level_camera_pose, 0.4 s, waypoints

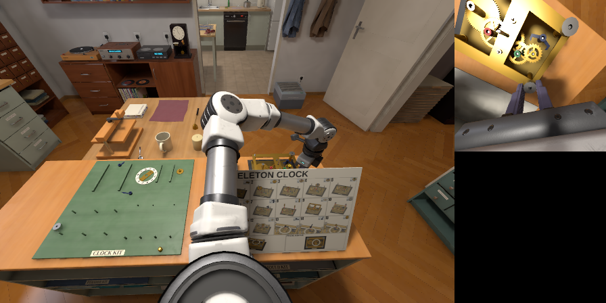R 311 580 453, -1 100 1, 70 0 71, 24. Base. Camera 662, 0 71 70, 100 0 0
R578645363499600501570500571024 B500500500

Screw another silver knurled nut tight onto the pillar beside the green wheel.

R578645363499600501570500571000
